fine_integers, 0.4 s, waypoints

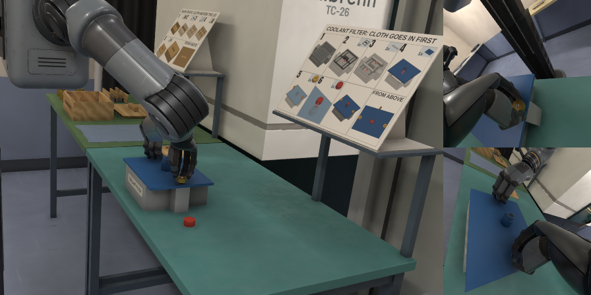R 402 -31 908, -2 3 -100, 66 75 1, 3, tips 22 44 117, 25 63 124, 6 65 124, -14 61 121. L 411 191 902, 0 0 -100, 75 66 0, 20, tips 19 -28 123, 25 -66 125, 6 -63 125, -14 -58 121. Base. Camera -104 -1200 1366, 46 84 -28, 89 -45 10
40247,-3073,90804,-10919,-29149,-308,320,2188,4421,11726,2496,6293,12444,560,6488,12439,-1379,6057,12079,41113,19070,90231,12955,28610,-41,2008,1876,-2791,12311,2520,-6555,12473,560,-6343,12485,-1357,-5811,12094,0,0,0

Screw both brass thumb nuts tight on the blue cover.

40245,-3535,90634,-10959,-29156,-197,4634,1616,1433,12322,2602,7663,12593,560,7583,12460,-1557,7530,12130,41133,18920,90222,13152,28514,3,0,1270,-5987,11012,2322,-4572,11760,560,-5348,12054,-1374,-5803,12096,-4,0,-12
